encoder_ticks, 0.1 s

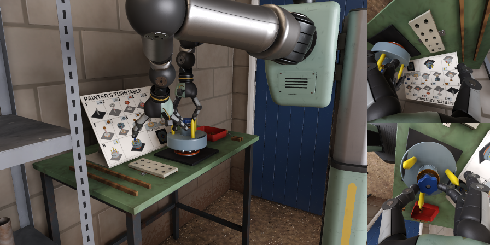R joints 108 22 -109 108 -74 12 163, 481 -77 163, 0 0 -100, 98 21 0, 39, tips 0 -30 145, 23 77 145, 0 27 147, -23 78 145. L joints 108 64 -117 133 -47 -11 22, 482 171 168, 36 -38 -85, 67 74 -5, 124, tips 0 72 145, 23 -102 129, 0 -70 146, -23 -102 129. Torso joints 759. Base. Camera -15 979 425, 42 -87 -24, -90 -43 -1
3274,2300,807,3277,1211,2182,3900,39,0,-30,145,23,77,145,0,27,147,-23,78,145,3282,2777,721,3559,1516,1917,2298,124,0,72,145,23,-102,129,0,-70,146,-23,-102,129,759,0,0,2048

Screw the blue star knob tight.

3301,2292,784,3281,1234,2200,3665,49,0,-37,145,23,85,141,0,33,146,-23,86,141,3281,2777,720,3559,1517,1917,2297,125,0,71,145,23,-102,129,0,-71,146,-23,-102,129,759,0,0,2048
